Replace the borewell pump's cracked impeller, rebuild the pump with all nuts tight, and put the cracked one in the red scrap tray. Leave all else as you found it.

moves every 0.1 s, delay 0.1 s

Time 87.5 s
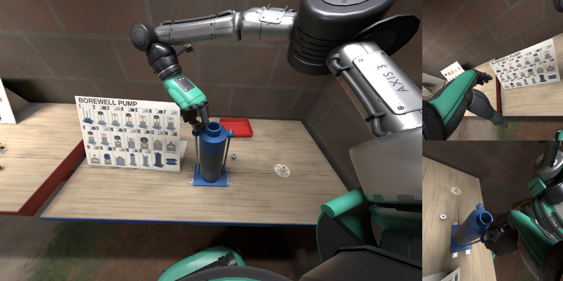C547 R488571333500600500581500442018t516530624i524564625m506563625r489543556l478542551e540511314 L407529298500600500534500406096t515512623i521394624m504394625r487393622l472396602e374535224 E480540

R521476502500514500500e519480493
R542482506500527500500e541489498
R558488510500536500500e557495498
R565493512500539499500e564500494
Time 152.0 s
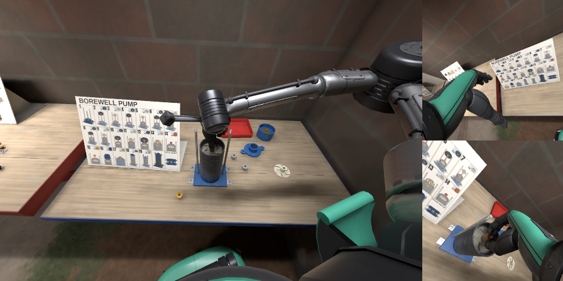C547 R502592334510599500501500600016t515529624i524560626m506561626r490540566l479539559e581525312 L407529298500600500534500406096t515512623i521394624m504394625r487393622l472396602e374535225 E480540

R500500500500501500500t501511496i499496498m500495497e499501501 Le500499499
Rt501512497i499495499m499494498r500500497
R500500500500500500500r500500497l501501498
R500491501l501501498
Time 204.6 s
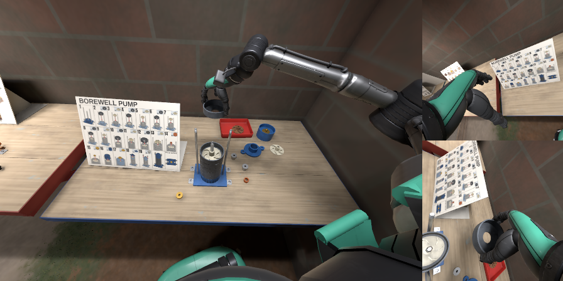C547 R505569360509599508434500575083t515499625i524597626m506597625r490542556l478542551e594536305 L407529298500600500534500406096t515512623i521394624m504394625r487393622l472396602e374535225 E480540

R495451458499532499500
R495472448499533499500
R494496444499533499500
R496526458499532499500
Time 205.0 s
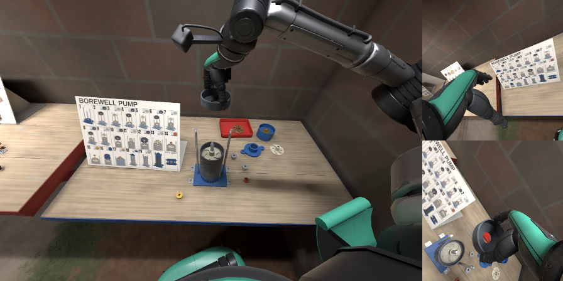C547 R503556340510599504475499597083t515499625i524597626m506597625r490543556l478542551e588528308 L407529298500600500534500406096t515512623i521394624m504394625r487393622l472396602e374535225 E480540

R498546476499528499500
R499550490498518499500
R500541497e493513504
R500531499e498509501
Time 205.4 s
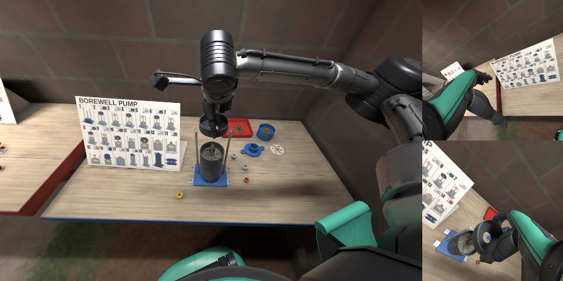C547 R502572334511599500502500600083t515499625i524597626m506597625r490543556l478542551e582532312 L407529298500600500534499406096t515512623i521394624m504394625r487393622l472396602e374535225 E480540

R500523499e500506500
R500514499
R500507499
R500503500
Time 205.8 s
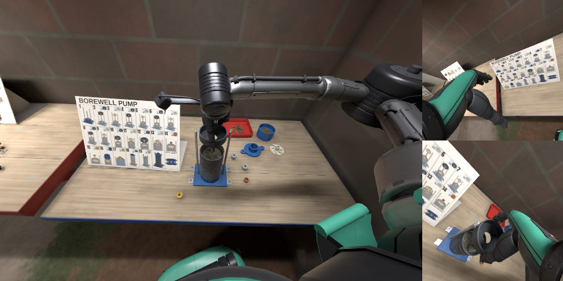C547 R502581334512599500501500600083t515499625i524597626m506597625r490543556l478542551e582535312 L407529298500600500534500406096t515512623i521394624m504394625r487393622l472396602e374535225 E480540

hold
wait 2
R500501499500500501500
R500504498501500502500
R500507498
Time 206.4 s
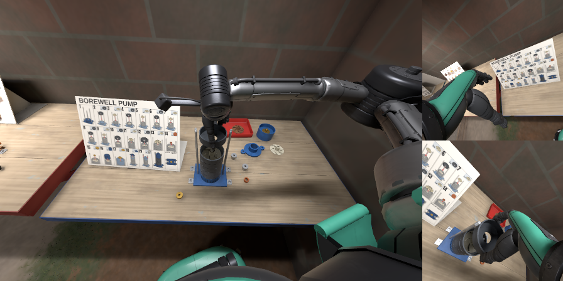C547 R502582334511599500501500600083t515499625i524597626m506597625r490543556l478542551e582535312 L407529298500600500534500406096t515512623i521394624m504394625r487393622l472396602e374535225 E480540

R500509499
R500516499
R500523500
R500527500
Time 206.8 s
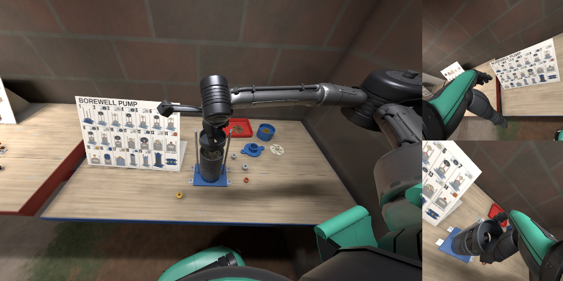C547 R502586333510599501501499600083t515499625i524597626m506597625r490543556l478542551e583538312 L407529298500600500534500406096t515512623i521394624m504394625r487393622l472396602e374535225 E480540

R500526500
R500518499
R500509500
R500503500
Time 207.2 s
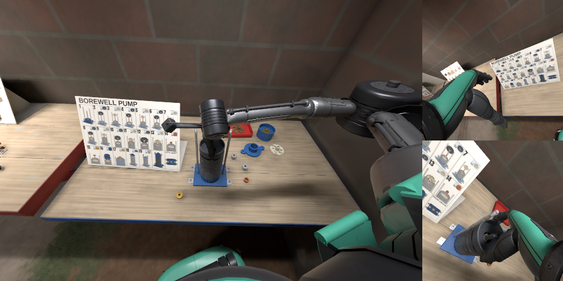C547 R502596333510599500501499600083t515499625i524597626m506597625r490543556l478542551e583542312 L407529298500600500534500406096t515512623i521394624m504394625r487393622l472396602e374535225 E480540

hold
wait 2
Rt500511501i500495501m500495500
R500499500500499500500t500501500i500500501m500499500
R500499500500500500500t500499500i500501500m500501500
